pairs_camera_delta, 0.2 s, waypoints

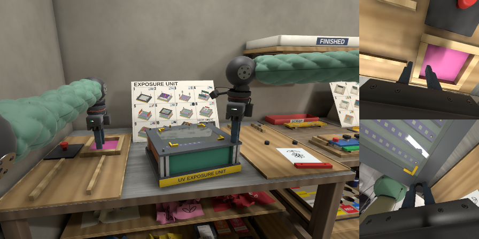R 180 58 634, 0 96 28, 44 -26 86, 19. L -302 92 745, 0 96 29, -17 -28 95, 34. Base. Camera 353, 0 -96 -28

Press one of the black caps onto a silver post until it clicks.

R: position x=+0 y=+0 z=+0 rotation rx=-0.2 ry=+0.1 rz=+0.0 grip=+15 | base forward=+0 left=+0 turn_left=+0.0
